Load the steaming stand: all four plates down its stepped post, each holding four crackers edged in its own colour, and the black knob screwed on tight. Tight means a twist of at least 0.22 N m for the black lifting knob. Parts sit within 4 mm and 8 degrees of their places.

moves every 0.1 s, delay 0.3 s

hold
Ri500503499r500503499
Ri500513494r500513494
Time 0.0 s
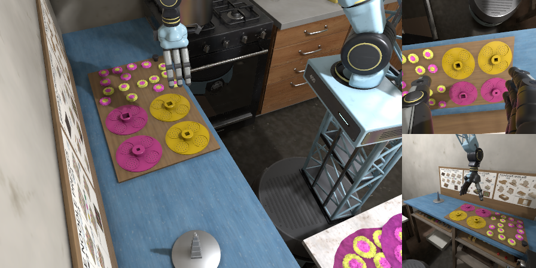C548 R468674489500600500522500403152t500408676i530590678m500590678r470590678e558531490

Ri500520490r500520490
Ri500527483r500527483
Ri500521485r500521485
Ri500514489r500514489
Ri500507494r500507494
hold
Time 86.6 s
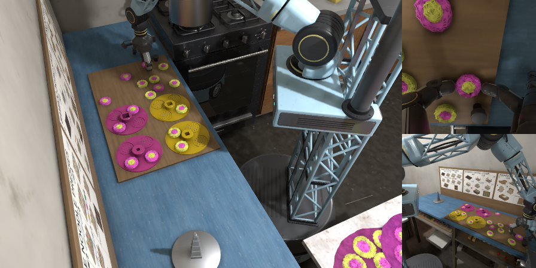C548 R422736581499600502462498592049t500462660i530617663m500534660r470617663e485586525

R493474471500504500500
R489484456500508500500
R486493447501511500500
R486497445501513499500
R487500445500513499500
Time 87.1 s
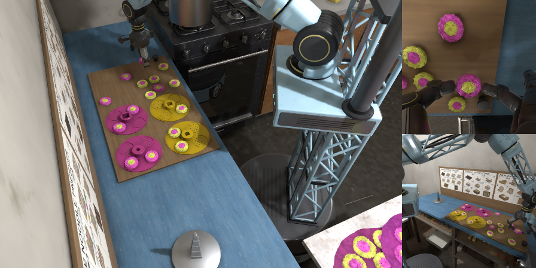C548 R418725567498600502469498595048t500463660i530613666m500534660r470614666e485576516

R487501445500513500500
R486500445500513500500
R486499445500513500500
R486499445500513499500
R486500445501512499500
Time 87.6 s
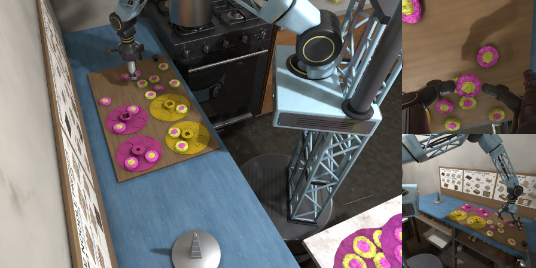C548 R411724538499600503493497600048t500463660i530613666m500534660r470614666e480573494

R486500445501512500500
R486501445500513500500
R487501447500513500500
R487503448500512500500
R489504454500509500500
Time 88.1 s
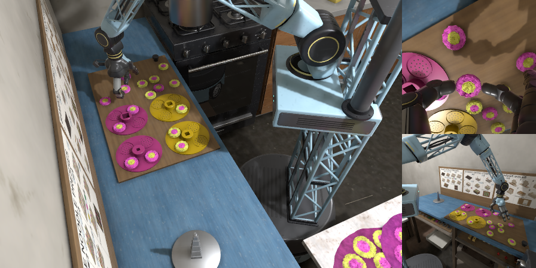C548 R404724510501600504517496598048t500463660i530613666m500534660r470614666e477573472

R491505462500506500500
R493505474500503500500
R496505483
R498504493
hold
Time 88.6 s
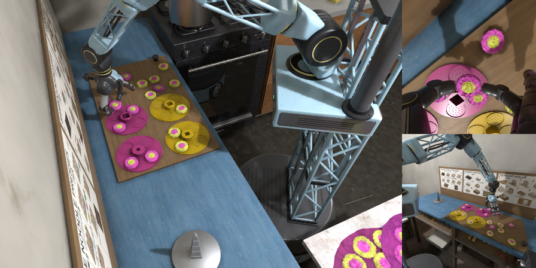C548 R399726491501600504529496596048t500463660i530613666m500534660r470614666e476577456

hold
hold
R500503499500501500500
R500507498
R500512498
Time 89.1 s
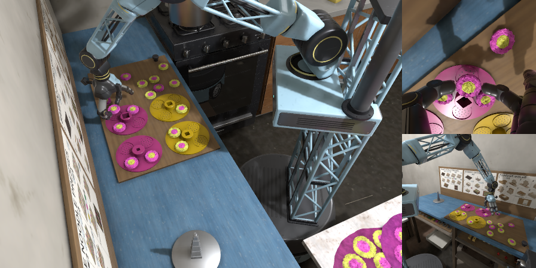C548 R399727489501600504529496596048t500463660i530613666m500534660r470614666e475578455

R499514499
R499512500
R500509500m500498500
Rt500501500m500499500
Rt500500501m500501500
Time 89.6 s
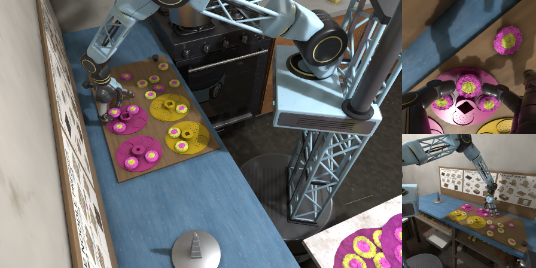C548 R398733488502600504530496595048t500463659i530613666m500534660r470614666e473582455

Rt500499501m500501500
R500498500t500499502m500501501
Rt500498503m500501502
R500498500t500497505m500502505
Rt500499502i500505496m500503505r500505496
